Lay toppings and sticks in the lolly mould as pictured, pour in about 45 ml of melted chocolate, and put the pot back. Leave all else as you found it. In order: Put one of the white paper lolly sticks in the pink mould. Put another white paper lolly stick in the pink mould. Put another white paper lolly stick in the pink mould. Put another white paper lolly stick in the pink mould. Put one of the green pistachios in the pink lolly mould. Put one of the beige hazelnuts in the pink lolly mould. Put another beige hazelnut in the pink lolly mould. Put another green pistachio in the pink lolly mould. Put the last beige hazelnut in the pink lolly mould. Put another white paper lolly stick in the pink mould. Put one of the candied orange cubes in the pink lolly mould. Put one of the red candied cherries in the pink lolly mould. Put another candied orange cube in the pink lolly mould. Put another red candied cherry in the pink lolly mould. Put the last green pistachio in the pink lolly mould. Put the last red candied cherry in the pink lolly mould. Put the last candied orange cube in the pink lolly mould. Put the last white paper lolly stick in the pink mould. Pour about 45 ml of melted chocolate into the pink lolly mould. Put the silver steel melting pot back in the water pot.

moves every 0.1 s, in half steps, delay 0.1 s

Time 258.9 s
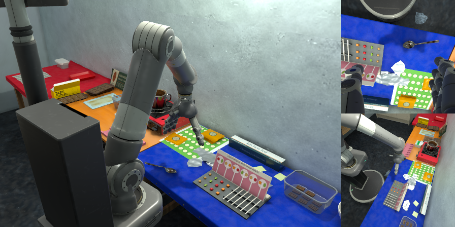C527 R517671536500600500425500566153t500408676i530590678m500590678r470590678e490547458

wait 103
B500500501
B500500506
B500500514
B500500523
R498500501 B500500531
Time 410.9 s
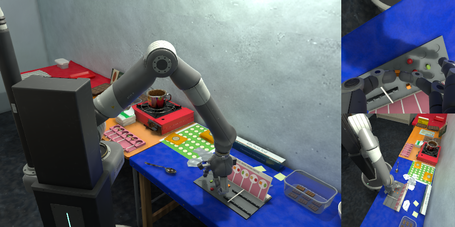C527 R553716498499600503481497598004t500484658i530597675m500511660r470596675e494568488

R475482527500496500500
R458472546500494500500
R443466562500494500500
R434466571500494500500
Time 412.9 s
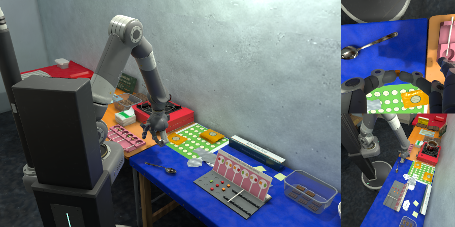C527 R483706574497600504443495582004t500484658i530596676m500512660r470595676e461553524

R427500579501486502500
R427500579503488501500
R427500579503488501500
R428500578501486502500
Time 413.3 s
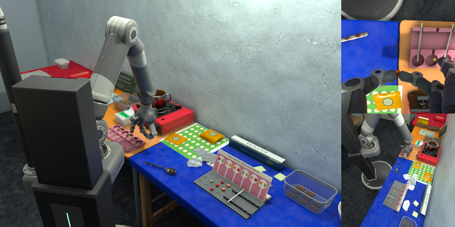C527 R467706591496600504435494576004t500484658i530596676m500512660r470595676e456556534

R428502578500484500500
R427506579502484499500
R427510579503484501500
R430518577503488501500
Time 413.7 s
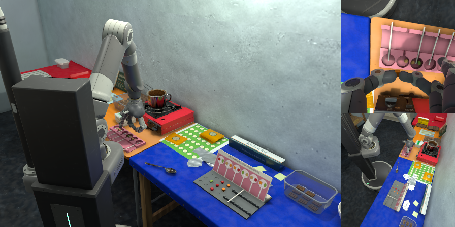C527 R450706609496600503427494568004t500484658i530596676m500512660r470595676e450561544

R432524576503492501500
R432530572503494501500
R440532566500492500500
R455528550
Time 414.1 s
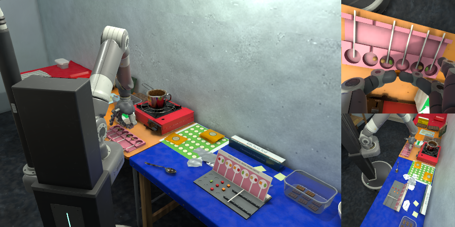C527 R435711626495600504422494562004t500484658i530596676m500512660r470595676e444570557

R471520531503496501500
R487508515
hold
hold
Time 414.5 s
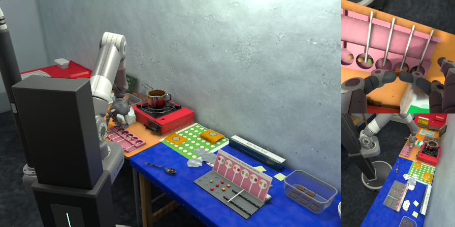C527 R428716634494600503420494559004t500484658i530596676m500512660r470595676e441576563

hold
hold
R502512499
R501524497
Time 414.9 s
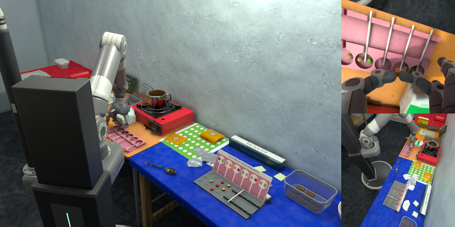C527 R428716634494600504420493559004t500484658i530596676m500512660r470595676e441576563

R499528498
R500522500
R500512500
Rt500505497i500499500m500493497r500500501
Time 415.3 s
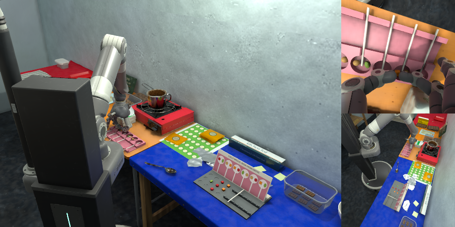C527 R428721634494600504420493559004t500484658i530596676m500512660r470595676e441579565

Rt500502499m500498499r500500501
Rt500499500i500501500m500501500r500499500
Rt500497500i500501500m500502500r500499500
Rt500496500m500504500r500500499
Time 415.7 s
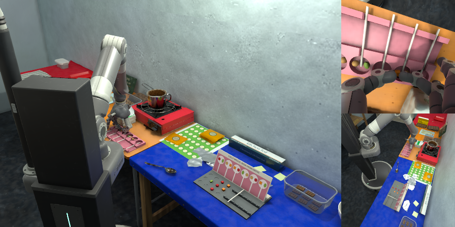C527 R428722634494600504420493559004t500484658i530595676m500512661r470595676e441579565

Rt500493500i500508496m500508500r500509495
Rt500495500i500517490r500519490
Ri500522486r500519490
Rt500499500r500519488
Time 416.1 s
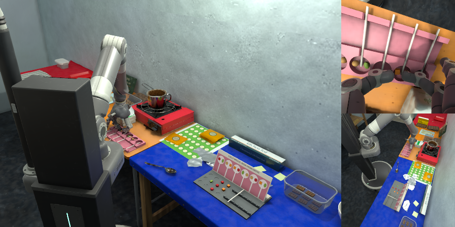C527 R428722634494600504420493559017t500479658i530603672m500518661r470603672e441579565

Ri500512491r500513491
Ri500507494r500509493
Ri500505496r500504496
Rr500502498
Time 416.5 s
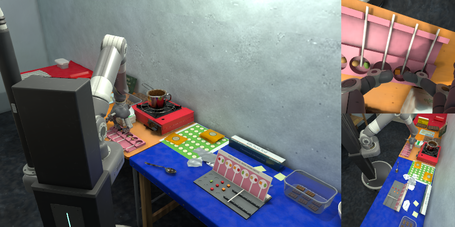C527 R428722634494600504420493559020t500478658i530622659m500520661r470623659e441579565

Rr500502498
Rr500505496
R502496499
R504482498r500502498
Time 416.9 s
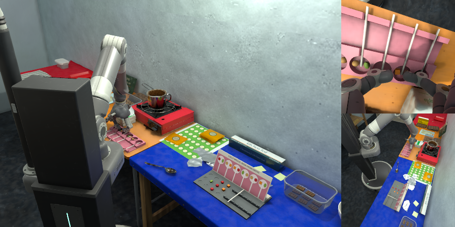C527 R428722634494600504420493559020t500478658i530624657m500520661r470622659e441579565

R507466492t500499500m500501500
R525458473
R545458450
R561458436
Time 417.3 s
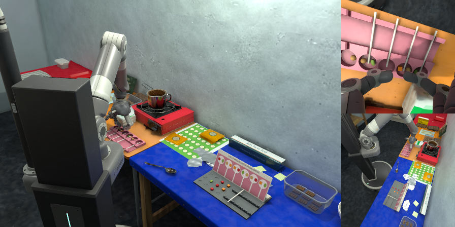C527 R430715631494600504420493559021t500477658i530624657m500521661r470625657e443574561

R566462429
R567470426
R571480425497500499500
R572490422
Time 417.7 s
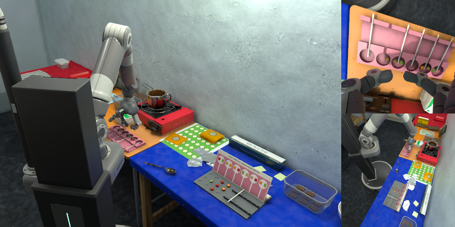C527 R444707616494600505420493559021t500477658i530624657m500521661r470625657e449563548

R572494422
R573498421
R572500422497502499500
R572500422
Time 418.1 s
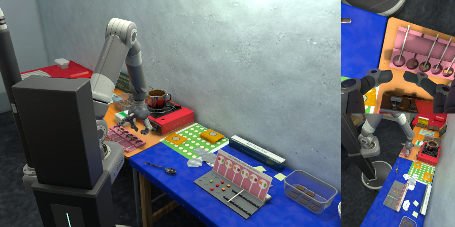C527 R461705598495600504420493559021t500477658i530624657m500521661r470625657e456557536

R572500422
R572500422499500498500
R572500422
R572500422
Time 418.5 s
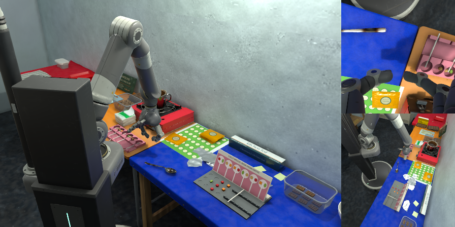C527 R477706581495600504420494560021t500477658i530624657m500521661r470625657e462554526

R572500422
R572500422
R572500422
R573500421497502499500
